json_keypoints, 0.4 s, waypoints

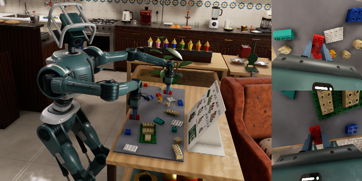R 402 58 60, 1 1 -100, 16 -99 -1, 30. L 519 525 54, 0 0 -100, 2 -100 0, 30. Base. Camera 790 -1253 811, -26 88 -39, 95 30 3
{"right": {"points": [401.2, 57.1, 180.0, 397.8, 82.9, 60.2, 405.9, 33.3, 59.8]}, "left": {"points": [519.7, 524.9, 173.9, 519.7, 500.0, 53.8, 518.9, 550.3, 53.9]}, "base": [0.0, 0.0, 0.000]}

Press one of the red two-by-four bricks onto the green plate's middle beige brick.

{"right": {"points": [473.2, -4.0, 207.1, 469.7, 16.5, 87.2, 477.7, -22.9, 87.0]}, "left": {"points": [520.9, 443.6, 204.9, 522.6, 423.8, 84.9, 517.9, 462.9, 84.9]}, "base": [0.2, -0.1, 0.000]}
